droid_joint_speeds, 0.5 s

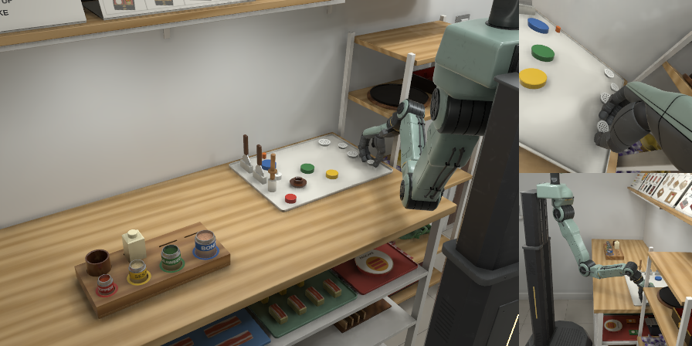R joints 30 26 86 22 -83 -35, 670 -237 23, 0 0 -100, 99 14 0, 27, tips 20 32 149, 31 80 151, 8 76 150, -13 49 79. Torso joints 638. Base. Camera -670 796 928, 79 -35 -51, -40 -92 2

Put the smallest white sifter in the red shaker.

[0.00, 0.00, 0.00, 0.00, 0.00, 0.00, 0.92, 0.000, 0.008, -0.002, 0.001, -0.009, -0.002, 0.000, -0.004, -0.003, 0.001, 0.001, -0.002, 0.000, 0.000, 0.000, 0.000]
